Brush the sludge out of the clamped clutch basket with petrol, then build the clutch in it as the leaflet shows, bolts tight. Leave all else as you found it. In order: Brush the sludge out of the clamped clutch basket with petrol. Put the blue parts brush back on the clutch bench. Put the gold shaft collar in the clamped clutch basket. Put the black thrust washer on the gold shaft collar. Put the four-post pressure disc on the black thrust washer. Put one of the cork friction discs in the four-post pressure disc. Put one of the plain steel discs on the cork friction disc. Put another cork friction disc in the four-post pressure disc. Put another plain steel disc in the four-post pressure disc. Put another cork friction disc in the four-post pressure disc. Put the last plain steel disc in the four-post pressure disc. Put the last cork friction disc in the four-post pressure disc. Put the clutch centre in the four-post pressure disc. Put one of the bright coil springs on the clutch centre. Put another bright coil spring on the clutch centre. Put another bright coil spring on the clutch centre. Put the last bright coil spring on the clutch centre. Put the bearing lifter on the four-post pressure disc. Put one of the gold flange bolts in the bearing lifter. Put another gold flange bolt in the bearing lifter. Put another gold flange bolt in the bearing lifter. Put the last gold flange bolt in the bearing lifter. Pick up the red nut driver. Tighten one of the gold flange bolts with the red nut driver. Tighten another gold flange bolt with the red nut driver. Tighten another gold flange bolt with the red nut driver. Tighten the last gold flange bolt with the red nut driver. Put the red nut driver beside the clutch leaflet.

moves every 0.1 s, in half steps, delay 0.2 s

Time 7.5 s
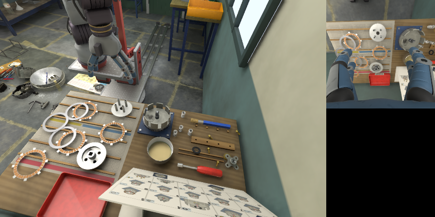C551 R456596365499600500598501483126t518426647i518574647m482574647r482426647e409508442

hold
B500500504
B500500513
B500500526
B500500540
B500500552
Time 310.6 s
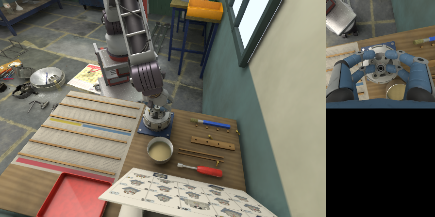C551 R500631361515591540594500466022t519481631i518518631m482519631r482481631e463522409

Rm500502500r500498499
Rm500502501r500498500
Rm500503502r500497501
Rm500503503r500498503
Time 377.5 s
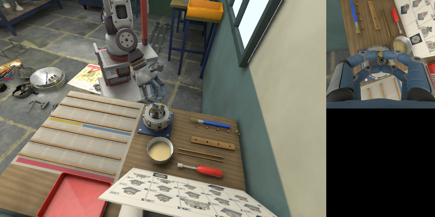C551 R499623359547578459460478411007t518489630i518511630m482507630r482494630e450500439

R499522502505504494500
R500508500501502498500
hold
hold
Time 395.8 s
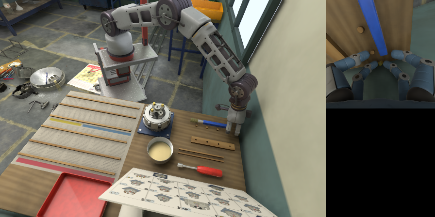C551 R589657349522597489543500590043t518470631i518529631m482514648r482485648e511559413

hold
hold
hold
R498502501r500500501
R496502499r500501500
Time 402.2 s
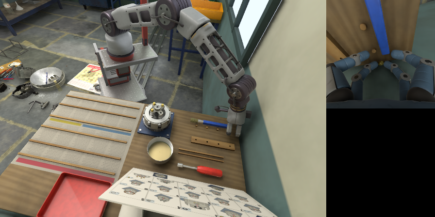C551 R589657348525596489539500592043t518470631i518529631m482515647r482485647e510558412

Rm500497500r500503500
Rm500497499
Rm500496499
Rr500503500
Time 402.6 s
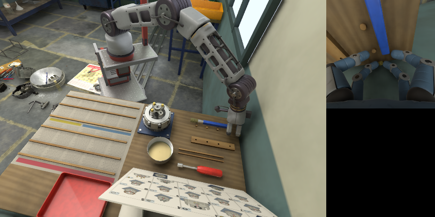C551 R589657348525596489539500592043t518470631i518529631m482513647r482487647e510558412

R496498501m500496499r500504499
R495496504m500496499
R493494504m500495498r500505498
R493494504
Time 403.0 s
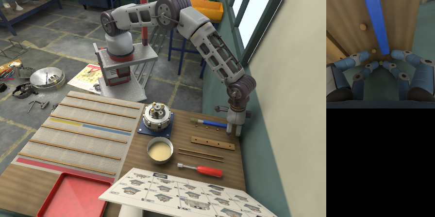C551 R589657348525596489539500592043t518470631i518529631m482512647r482488648e510558413

R490490503m500499500r500501500
R486490502m500502501r500499500
R484488503
R484490503r500498500
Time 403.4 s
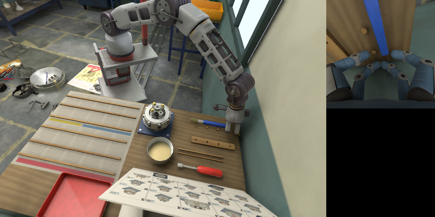C551 R588656349525596489539500592043t518470631i518529631m482507646r482492646e509555413

R492492500
hold
hold
hold
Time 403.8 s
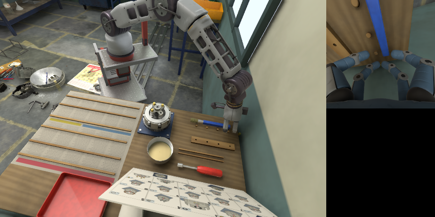C551 R584653350525596489539500592043t518470631i518529631m482509647r482491646e507551414

Rm500502500r500498500
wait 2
Rm500502500r500498500
Rr500498500
Rm500502500r500498500
Rm500502500r500498500
Rr500497500
Rm500502500
Rm500502500r500497500
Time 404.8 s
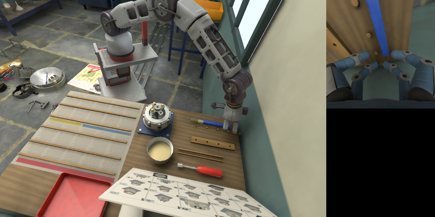C551 R585653350525596489539500592043t518470631i518529631m482513647r482486646e507552414

Rm500502500r500497500
Rm500502500
R498500501m500503500
R494508502
R490514503
R488514503
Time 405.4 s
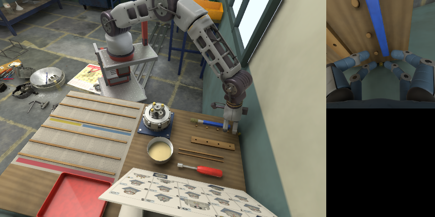C551 R584653350525596489539500592043t518470631i518529631m482516647r482482646e507551414

R487508504
R486504502
R486502502
R488498501
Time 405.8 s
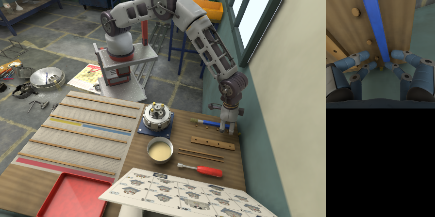C551 R582656351525596489539500592043t518470631i518529631m482518647r482482646e506550413

hold
R504490499
R513486496498498501500
R519488492498488499500
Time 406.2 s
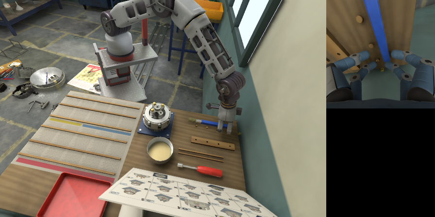C551 R580656351525596489539500592043t518470631i518529631m482518647r482482646e505549414

R519498488499480496500
R518500484499476496500
R518500484499476496500
R516504489499480496500
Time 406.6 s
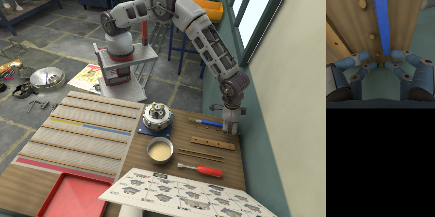C551 R584654349528596491530500596043t518470631i518529631m482518647r482482646e506551413

R512506492499488498500
R512510497
R510512499
hold
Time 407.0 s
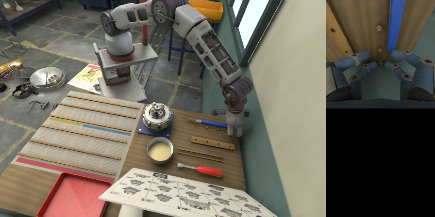C551 R587655347530595494518500598043t518470631i518529631m482518647r482482646e507556410

R502508499
Ri500501501
R500506500
R500506500499500498500m500497500r500503500
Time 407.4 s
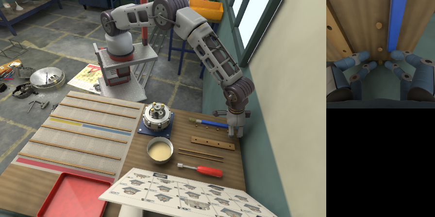C551 R588655346530595494518500598042t518470631i518528629m482518647r482482646e508558410

hold
Rr500503500
hold
hold
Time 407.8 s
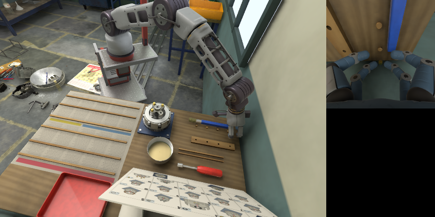C551 R588655346531595495517500598042t518470631i518528629m482516647r482484646e507558410

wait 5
R500500500
R502496499
R506496498i500500501
R508498500
R506504500
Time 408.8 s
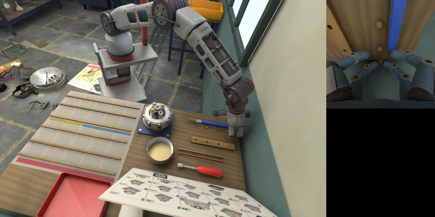C551 R588655346531595494517500598043t518470631i518529630m482515647r482485646e507558410

R504506499
R501508498
R500508500
hold
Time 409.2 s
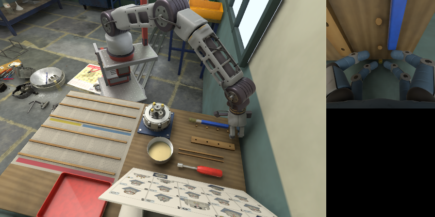C551 R590656346531595494518500598042t518470631i518528630m482515647r482485646e508559410

R500504500
hold
hold
hold
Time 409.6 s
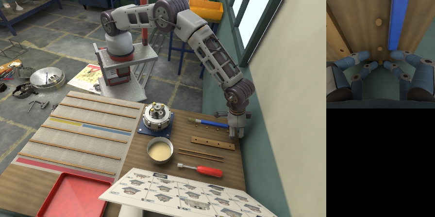C551 R590657346531595494518500598042t518470631i518528630m482515647r482485646e508560410

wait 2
R502502499
R504504499
R504504499
R504502499
R504502499
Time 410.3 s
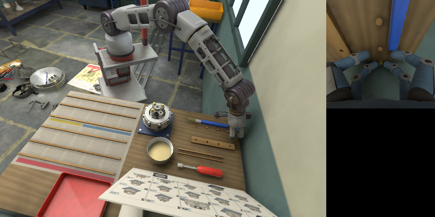C551 R590657346531595494518500598042t518470631i518528630m482515647r482485646e509560410

R502504499
R502504499
hold
R500502500
